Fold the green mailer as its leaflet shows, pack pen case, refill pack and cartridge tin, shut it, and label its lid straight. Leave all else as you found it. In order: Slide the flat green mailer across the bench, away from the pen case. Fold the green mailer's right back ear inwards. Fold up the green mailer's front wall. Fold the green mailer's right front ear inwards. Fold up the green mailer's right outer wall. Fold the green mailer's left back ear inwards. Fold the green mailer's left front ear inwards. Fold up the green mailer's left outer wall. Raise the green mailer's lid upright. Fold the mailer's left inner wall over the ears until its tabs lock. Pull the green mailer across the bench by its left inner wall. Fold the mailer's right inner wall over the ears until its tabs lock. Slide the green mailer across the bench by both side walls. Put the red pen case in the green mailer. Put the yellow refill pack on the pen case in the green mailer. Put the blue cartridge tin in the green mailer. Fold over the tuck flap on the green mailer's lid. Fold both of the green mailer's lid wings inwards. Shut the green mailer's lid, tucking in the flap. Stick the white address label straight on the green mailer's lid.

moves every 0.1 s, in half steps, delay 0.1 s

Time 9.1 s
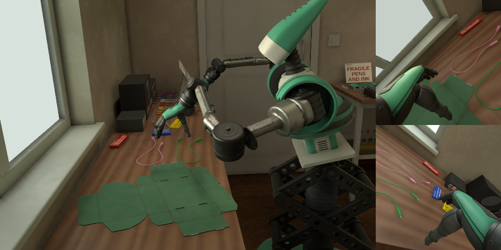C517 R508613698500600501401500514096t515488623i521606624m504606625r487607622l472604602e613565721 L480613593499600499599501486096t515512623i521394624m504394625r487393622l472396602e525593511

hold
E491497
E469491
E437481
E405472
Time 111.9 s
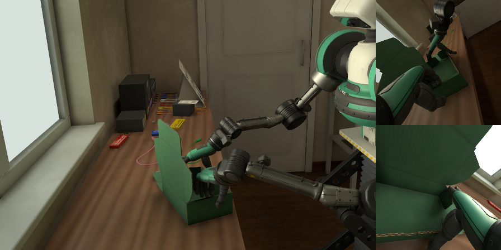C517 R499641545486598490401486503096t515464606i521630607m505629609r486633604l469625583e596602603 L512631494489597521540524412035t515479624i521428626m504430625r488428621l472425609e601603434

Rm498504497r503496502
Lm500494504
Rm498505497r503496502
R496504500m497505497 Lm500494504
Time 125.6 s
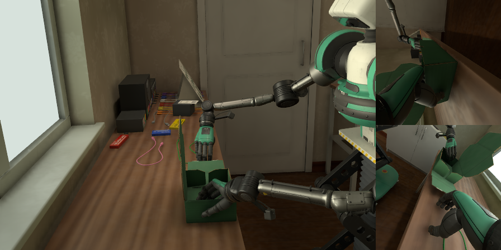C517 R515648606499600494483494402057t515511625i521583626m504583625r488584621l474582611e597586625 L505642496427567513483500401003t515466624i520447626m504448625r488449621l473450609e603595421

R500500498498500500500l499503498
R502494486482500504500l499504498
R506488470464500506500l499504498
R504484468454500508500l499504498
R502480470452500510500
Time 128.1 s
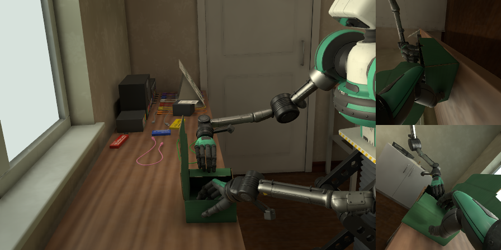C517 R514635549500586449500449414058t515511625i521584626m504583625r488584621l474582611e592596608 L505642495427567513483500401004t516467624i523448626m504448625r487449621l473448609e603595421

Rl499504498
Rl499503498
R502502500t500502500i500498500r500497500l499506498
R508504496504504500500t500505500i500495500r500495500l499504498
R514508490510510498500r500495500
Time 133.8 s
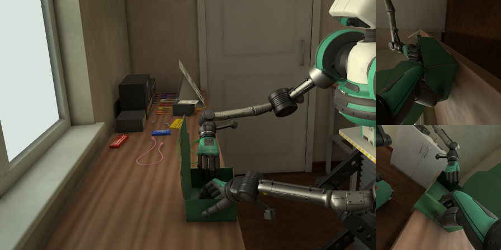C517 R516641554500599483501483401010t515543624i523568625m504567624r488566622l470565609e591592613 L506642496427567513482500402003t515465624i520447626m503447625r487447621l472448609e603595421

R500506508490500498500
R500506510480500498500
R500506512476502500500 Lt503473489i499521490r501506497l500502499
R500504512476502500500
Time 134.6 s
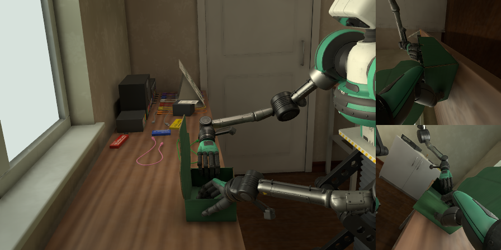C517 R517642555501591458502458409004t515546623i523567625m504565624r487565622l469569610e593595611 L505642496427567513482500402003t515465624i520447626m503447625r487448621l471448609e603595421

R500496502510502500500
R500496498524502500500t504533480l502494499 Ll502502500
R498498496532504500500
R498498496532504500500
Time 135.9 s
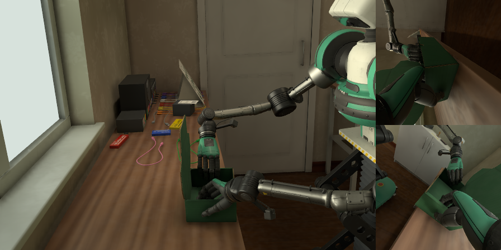C517 R516642555500600494501494400003t515547623i523566624m504565623r487564621l470565609e590591613 L505642496427567513482500402004t515466624i520447626m503447625r487448621l472449609e603595421

R500504500520502500500e490488504
hold
hold
Rt504533480i498482494m500493498l500498500
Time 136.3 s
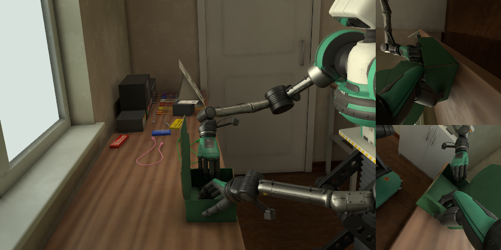C517 R516641554500600504501504400003t515546623i522565624m504564623r487563620l473566609e587589613 L505642496427567513482500402004t515466624i520447626m503447625r487448621l472449609e603595421

Rt503526486i499486496m500494498r501496499l500499500 Lt502479492i499516493m501504498r501503499
Rt501509496i500495499m500498499r500499500 Lt500493498i500505498m500502499r500501500l500501500
R500506504t500499500i501500500m500501500r500501500l500502500 Lt500501500i501500500m500499500r500499500l500499500
Rt500499500i500501500r500501500l500503500 Li502499500m500499500
Rt500498500i500501500m500502500r500502500l500504500 Lt500502500i501499500m500498500r500498499l500497500
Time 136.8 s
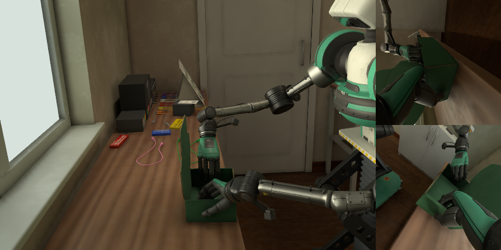C517 R516641555500600505501505400006t515545623i523567624m504566623r487564621l472566609e587589613 L505642496427567513482500402007t515467624i520445626m503446626r487446622l471448609e603595421

Rt500498500i500501500m500502500r500502500l500503500 Lt500502500i500498500m500498500r500498500
Rt500492500i500505500m500506500r500506500l500506500 Lt500505500i500493500m500493500r500492500l500495500
Rt500481501i499513501m501512502r501509500l500508500 Lt500509500i501487498m500488499r500490500l501484500
Rt500481501i499514501r501509501l500505500 Lt500512500i501478498m500486499r500486500l500484500
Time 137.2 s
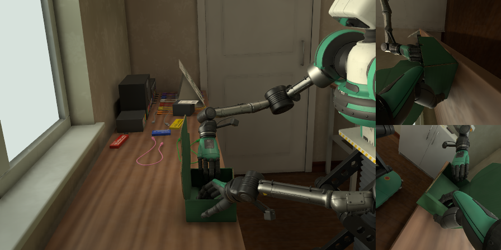C517 R516642555500600505500505400016t515540623i523571624m504571623r487569621l472571609e587589613 L505643496427567513483500402015t515471624i520440626m503441626r487441621l471443609e603595421

Rt500486501i498507501m500505502r500504501 Lt500507500i501488499m500490500r500489500
Ri499499500m500499500r500499501 Lt501502500i501496500l501492500
Rt500497500i499495500m500497500r500497500 Li500503500
Ri500495500m500496500 Lm501499500
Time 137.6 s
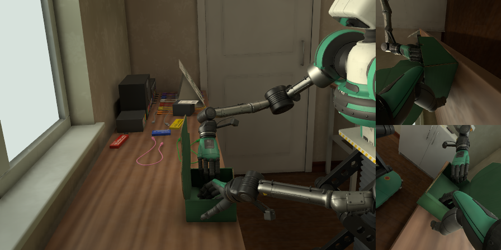C517 R516642555500600505500505400040t515522625i521579625m504577625r487573622l472575609e587589613 L505643496427567513483500401036t515479624i521427625m503428625r487428621l472426610e603595421

Ri500496500m500496500
Ri500496500m500496500 Li500501501
Ri500496500
hold
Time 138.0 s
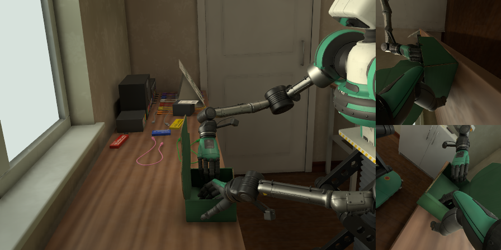C517 R516642555500600505500505400037t515522624i521574625m504573625r487573622l472575609e587589613 L505643496427567513483500402036t515479624i521428625m504428625r487428621l473425610e603595421

R500498494496504500500
R500498490494508500500
R500496490494510500500
R498490492494512500500
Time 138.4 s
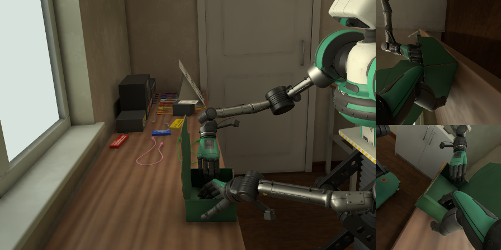C517 R516642553500600502497502400035t515522624i521572625m504572625r487573622l472575609e588590613 L505643496427567513483500402035t515478624i521428626m504428625r487428621l473425610e603595421

R496460494
R496428500498502500500
R496432512490502502500
R498458524480504502500
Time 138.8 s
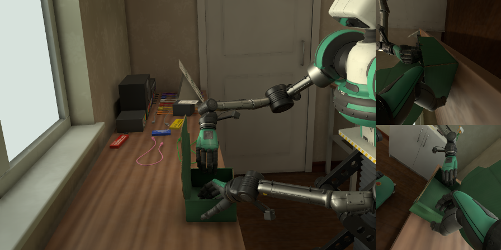C517 R515631553500600499492499400035t515522624i521572625m504572625r487573622l472575609e588588615 L505643496427567513483500402035t515478624i521428626m504428625r487428621l473425610e603595421

R500488532474504502500
R500506532472504502500
R500510522482502502500
hold
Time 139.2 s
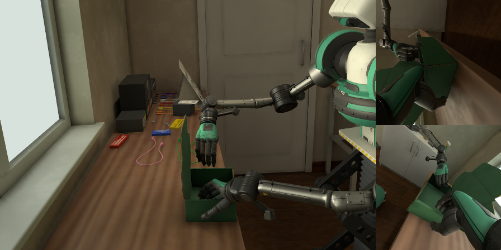C517 R515629558498598480489480403035t515522624i521572625m504572625r487573622l472575609e593589619 L505643496427567513483500402035t515478624i521428626m504428625r487428621l473425610e603595421

R500500500498500500500
hold
hold
hold
hold
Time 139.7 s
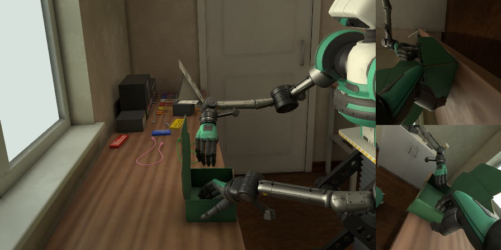C517 R515629558498598479489479403035t515522624i521572625m504572625r487573622l472575609e594590619 L505643496427567513483500402035t515478624i521428626m504428625r487428621l473425610e603595421

L500500500
hold
L498500500
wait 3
R500506500
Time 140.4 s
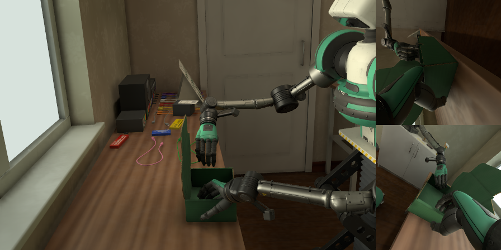C517 R515629558498598479489479403035t515522624i521572625m504572625r487573622l472575609e594590619 L505643496427567513483500402035t515478624i521428626m504428625r487428621l473425610e603595421

R500512500
R502514498
R502514500
R500518500
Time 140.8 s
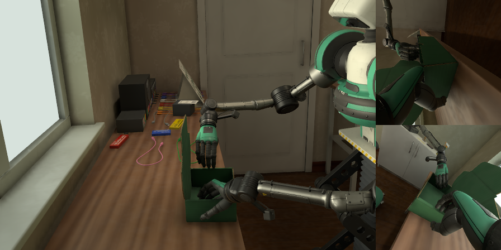C517 R515631558497598479489478403035t515522624i521572625m504571624r487573622l472575609e594590619 L505643496427567513483500402035t515478624i521428626m504428625r487428621l473425610e603595421

R500524502m500501501
R502528502
R502532502m499501503 L498502502
R500532504
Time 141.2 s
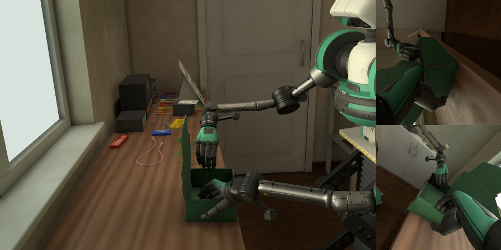C517 R515632558496597477490477403035t515522624i521572625m504572623r487573622l472575609e594591618 L505643496427567513483500402035t515478624i521428626m504428625r487428621l473425610e603595421

Rm499501504
Rm499501505
hold
Ri500499500m499502505
Rm499502505
R500528504m499502505
R502506504m499502506
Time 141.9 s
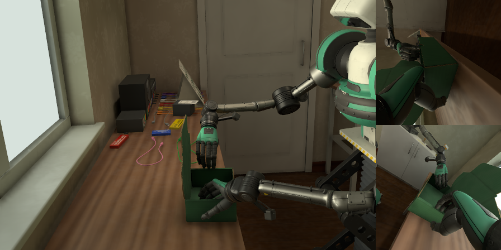C517 R515632558496597476490476404035t515522624i521572625m504572624r487573622l472575609e595591618 L506643496427567513483500402035t515478624i521428626m504428625r487428621l473425610e603595421

R502486500510500498500m499503505 L494500500
R498480482524498512500 L496498498
R494482464538496530500m500501499
R494502466534496546500m501498497 L502496498
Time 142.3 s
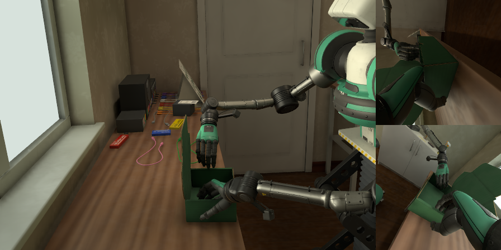C517 R515630557493598484491484402036t515522624i521571625m503574629r487573622l472575609e594590619 L505643496427567513483500401035t515478624i521428626m504428625r487428621l473425610e603595421

R494526480522496554500i500501500m501498497e532504520 L500498498
R494546494510494558500
R494556502502494560500m500500499
R496560504500494560500
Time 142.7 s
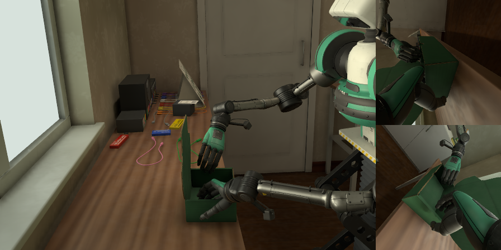C517 R512634553456590501497500400035t515522624i521572625m504572626r487573622l472575609e600590623 L505642495427567513483500402035t515478624i521428626m504428625r487428621l473425610e603595421

R496554504500494556500
R498534502500496536500
hold
hold
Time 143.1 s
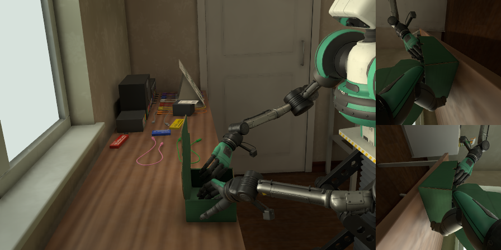C517 R510644553426568498502500400036t515522624i521572625m504572625r487573622l472575609e610595625 L505642495427567513483500402035t515478624i521428626m504428625r487428621l473425610e603595421

hold
hold
Rt500503500i500497500m500497500r500497500l500498500 Lt500497500i500505500m500503500r500502500l500501500
R500502500t500505500i500495500m500495500r500495500l500496500 Lt500495500i500507500m500505500r500505500l500503500
Rt500505500i500495500m500495500r500495500l500496500 Li500507499
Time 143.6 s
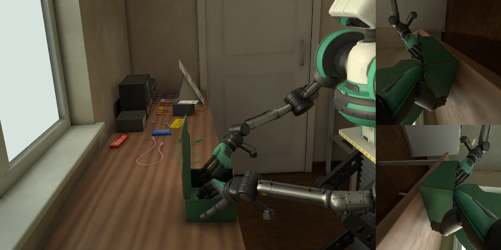C517 R510644553426567498502500400033t515523624i521571625m504571625r487571622l472574609e611595625 L505642495427567513483500402032t515477624i521431626m504429625r487429621l473426610e603595421

Rt500505500i500495500m500495500r500495500l500495500 Lt500496500i500507499m500505500r500505500l500503500
Rt500504500i500495500m500495500r500495500l500495500 Lt500496500i500506500m500505500r500505500l500504500
R500502500t500504500i500495500m500495500r500495500l500495500 L500500500t500496500m500505500r500505500l500505500
Rt500504500i500495500m500495500r500495500l500494500 Lt499496500i500504500m500505500r500505500l500505500
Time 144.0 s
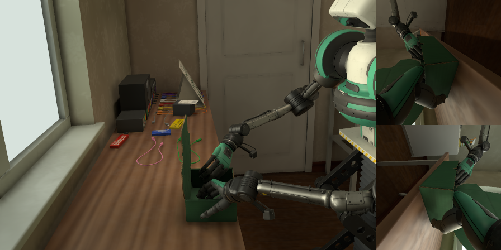C517 R510644553426567498502500400020t515529624i521564625m504564625r487564622l472568609e611595625 L505642495427567513483500402019t516472624i521439625m504436625r487436621l472430610e603595421

Rt500504500i500495500m500495500r500495500l500494500 Lt499496500i500506500m500505500r500505500l500506499
Rt500505500i500495500m500495500r500495500l500494500 Lt500496500i500506500m500505500r500505500l500506499
Rt500505500i500498500m500495500r500495500l500494500 Lt500496500i500500499m500505500r500505500l500506500
Rt500505500i500500499m500500499r500495500l500494500 Lt500496500m500505500r500505500l500505500
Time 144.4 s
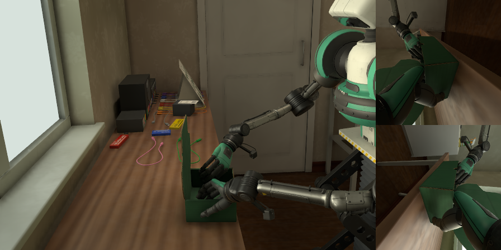C517 R510644553426567498502500400010t515534625i521560626m504559626r487558622l472560609e611595625 L505642495427567513483500402009t515467624i521443626m504442625r487442621l472438609e603595421

Rt500505500r500499500l501494500 Lt500496500i500499499m500505500r501505500l500505500
Rt500505498i500496499m500497499r500498499 Lt500499500m500501499r501501500l500506500
Rt501516493i499490497m500493498r501496499 Lt501489496i500506498m500504497r501503499
Rt503526488i499484495m500490497r501495498l501496499 Lt503478491i499512496m500506496r500504498
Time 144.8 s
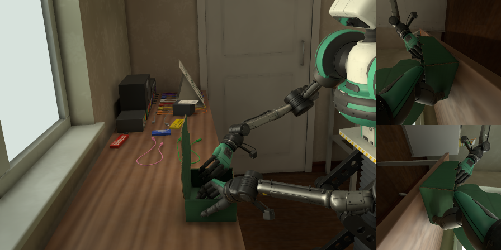C517 R510644553426567498502500400006t515537625i521559625m504558625r487557622l472556610e610595625 L505642495427567513483500402007t515465625i521441625m504443626r488444622l472444609e603595421

Rt504529486i499484494m501491496r501495498 Lt504471486i499516493m500510495r500506498l501502499
Li499515494l501503499
Lt503473487r501506498
R500502502 L500502500l501502500
Lr501506497
R496504502 L496502498l502502499
R476504502500500500500 L474502498502498500500
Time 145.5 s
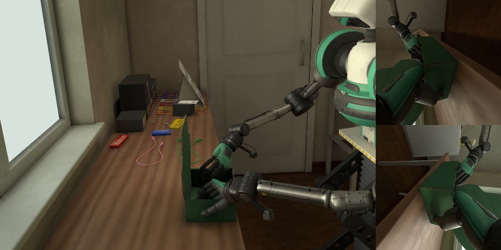C517 R510644553426567498502500400003t516538624i521557625m505556625r488556622l472555610e610595624 L505642495427567513482500402003t515462624i520443625m503444625r487445622l472446610e603595421

R454504502500496500500 L450502498502494500500
R442504500498496500500 L438502498500492498500
R442504500498496500500 L436502498500492498500
R446504502498494502500 L438502496502490500500
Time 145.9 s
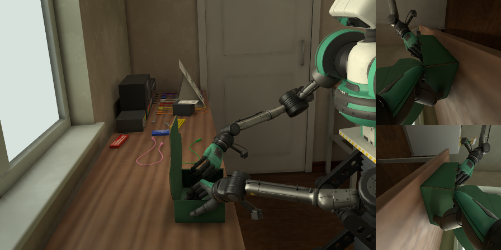C517 R499644553426568497505500400003t516538624i521557625m505556625r488555622l472555610e602595620 L493642495427567510486499401004t515463624i520444625m503444625r487445622l472445609e595596428

R446504502498494502500 L442502496502490500500
R444504500498494502500 L460502496
R448504500498492502500
R470502500
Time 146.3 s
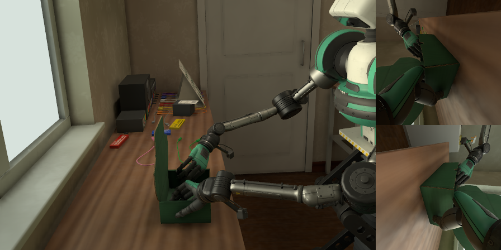C517 R488644553426567494508500400003t516538624i521557625m505556625r488555622l472555610e595595614 L485642495426567508489500401004t515463624i520444625m503444625r487445622l472445609e591595433

R490502500 Lm501509496l500502500
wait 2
Rt501515495i500492497m500496498r500498499l501499499 Lt501486495i500507498m501504498r501503499l501501500
Rt499500500i500499500m500499500r500499500l499500500 Lt500499500i500500501m500500499r500500501l501500500
Rt500499500i500501500m500501500r500501500l500501500 Lt500501500i500499500m500499500r500499500l500499500
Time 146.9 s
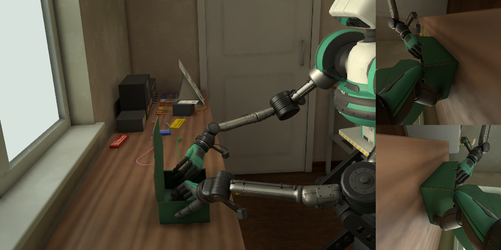C517 R486644552426567493510500400004t516537624i521557625m505556625r488556622l472555610e592595611 L485642495426567507490500401004t515463624i520443625m504444625r487445622l471446610e591595433

Rt500499500i500502500m500502500r500502500l500502500 Lt500501500i500499500m500498500r500498499l499498500
Rt500499500i500502500m500502500r500503500l500502500 Lt500501499i500498499m500498500r500498499l499498500
Rt500498500i500503500m500503500r500503500l500503500 Lt500502500i500497500m500497500r500497500l501497500
Rt500491500i500508500m500508500r500509500l501508500 Lt501509500i500490500m500491500r500490500l501489499
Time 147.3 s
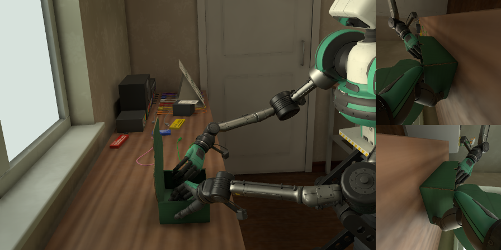C517 R486644553426567493510500400010t515535624i521560625m505559625r488559622l472558610e592595611 L485643495426567507490500400010t514466624i520440625m503441625r487442621l470443610e591596433

Rt500486500i500513500m500513500r500513500l500514500 Lt501513501i500485500m500487500r500487500l501483500
Rt500485500i500515500m500515500r500510500l500514500 Lt500515500i500485500m500485500r501484500l500484500
Ri500509500r500511500l501510500 Lt500510500i501492500l500488500
Ri500504500l500508499 Ll501493500
